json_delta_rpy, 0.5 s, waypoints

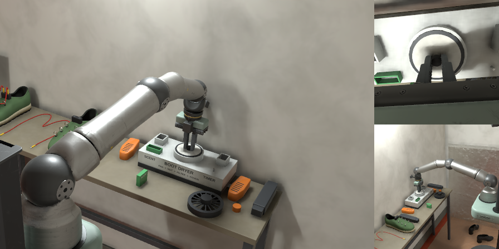R 752 -37 110, 0 0 -100, -1 -100 0, 16. Base. Camera -631 -595 975, 82 34 -46, 43 -90 10

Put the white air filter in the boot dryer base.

{"arm": {"position": {"x": -0.1, "y": -0.1, "z": -12.7}, "grip": 0.00}, "base": {"forward": 0.0, "left": 0.2, "turn_left": 0.0}}
